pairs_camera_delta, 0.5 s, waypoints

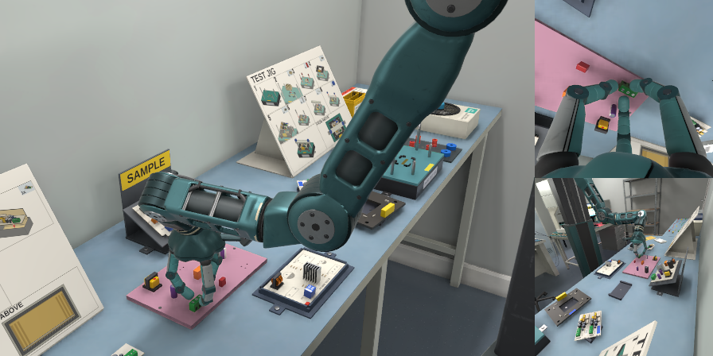R -125 211 1049, 0 90 44, -54 37 -76, 21, tips 0 -19 152, 17 10 153, -16 9 153. Base. Camera 692, 0 -90 -44

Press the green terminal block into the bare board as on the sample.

position x=+0 y=+8 z=+3 grip=-21 thumb thumb_x=+0 thumb_y=+8 thumb_z=-1 index index_x=-7 index_y=-4 index_z=-2 middle middle_x=+7 middle_y=-4 middle_z=-2 | base forward=+0 left=+0 turn_left=+0.0
